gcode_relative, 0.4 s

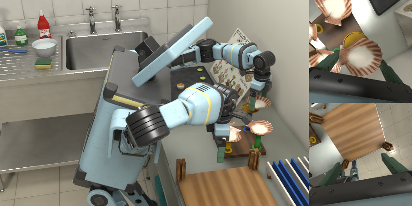R 334 -275 1190, 0 0 -100, 0 -100 0, 110. L 568 180 1076, 0 -1 -100, 61 80 0, 105. Base. Camera 154 -1362 2092, -3 83 -55, 100 2 -1

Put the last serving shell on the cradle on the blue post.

T2 G91 G1 X-26.4 Y-0.9 Z-11.8 A0.0 B0.0 C0.0 S98.4
